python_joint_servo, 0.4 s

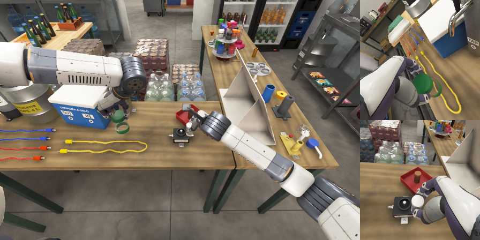R joints 46 18 -64 96 18 -68 89, 589 45 113, 9 47 -88, 98 -21 -1, 22, tips 15 28 124, 24 65 126, 7 65 125, -10 42 56, -22 42 51. L joints 106 43 -120 104 78 -102 149, 519 315 209, 0 1 -100, 4 -100 -1, 46, tips 16 -15 124, 23 -76 125, 6 -76 125, -10 -43 56, -22 -42 51. Torso joints 770. Base. Head 10 48. Camera 128 13 661, 67 11 -74, 17 -99 0
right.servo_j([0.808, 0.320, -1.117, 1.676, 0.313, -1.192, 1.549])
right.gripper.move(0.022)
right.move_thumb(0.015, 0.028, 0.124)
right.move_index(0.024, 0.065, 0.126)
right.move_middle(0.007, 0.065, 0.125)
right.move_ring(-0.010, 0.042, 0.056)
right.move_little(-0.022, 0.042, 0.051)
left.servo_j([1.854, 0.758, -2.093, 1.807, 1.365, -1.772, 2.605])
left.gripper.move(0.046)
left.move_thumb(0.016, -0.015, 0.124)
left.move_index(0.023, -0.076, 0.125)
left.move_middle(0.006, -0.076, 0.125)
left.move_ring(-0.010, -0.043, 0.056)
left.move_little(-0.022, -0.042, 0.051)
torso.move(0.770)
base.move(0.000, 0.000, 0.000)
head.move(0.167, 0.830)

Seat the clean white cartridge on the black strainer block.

right.servo_j([0.845, 0.194, -1.131, 1.530, 0.289, -1.180, 1.544])
right.gripper.move(0.007)
right.move_thumb(0.018, 0.055, 0.114)
right.move_index(0.022, 0.050, 0.121)
right.move_middle(0.005, 0.052, 0.120)
right.move_ring(-0.010, 0.043, 0.056)
right.move_little(-0.021, 0.041, 0.052)
left.servo_j([1.853, 0.758, -2.093, 1.808, 1.365, -1.772, 2.607])
left.gripper.move(0.031)
left.move_thumb(0.015, -0.028, 0.122)
left.move_index(0.022, -0.068, 0.124)
left.move_middle(0.007, -0.069, 0.123)
left.move_little(-0.021, -0.041, 0.052)
torso.move(0.771)
